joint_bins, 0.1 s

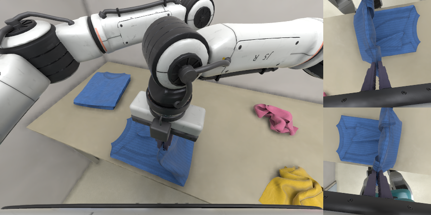R joints 99 15 -82 122 -78 92 127, 282 -6 1046, 1 3 -100, -34 -94 -3, 7. L joints 97 -2 -85 71 95 -96 -126, 460 -70 1046, 0 0 -100, 34 94 0, 8. Torso joints 404. Base. Head 0 50. Camera 147 0 1369, 64 0 -77, 0 -100 0

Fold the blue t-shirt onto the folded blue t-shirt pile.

126 123 126 123 123 125 126 10 130 135 122 133 131 133 125 8 128 128 128 128 128 128
